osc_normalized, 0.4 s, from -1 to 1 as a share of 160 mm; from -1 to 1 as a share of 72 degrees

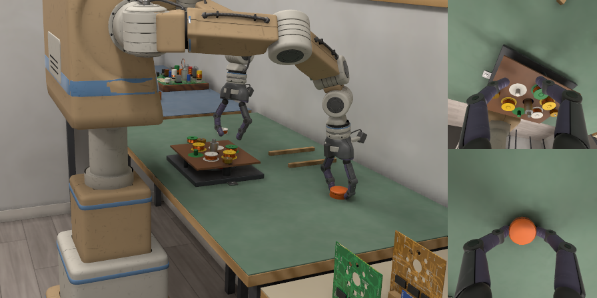R 522 -294 16, 13 1 -99, 9 -100 0, 40, tips 0 -28 145, 0 28 146. L 379 67 82, -13 -10 -99, 52 -85 1, 46, tips 0 32 146, 0 -31 146. Base. Camera -310 -1436 543, 39 87 -30, 92 -40 3

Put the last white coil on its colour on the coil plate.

[0.000, 0.003, 0.001, 0.000, 0.000, 0.000, 0.61, 0.000, 0.000, 0.000, 0.000, 0.000, 0.000, 0.188, 0.533, -0.056, 0.012, -0.041, -0.157, 0.25, 0.000, 0.000, 0.000, 0.000, -0.004, 0.007, 0.000, 0.000, 0.000]
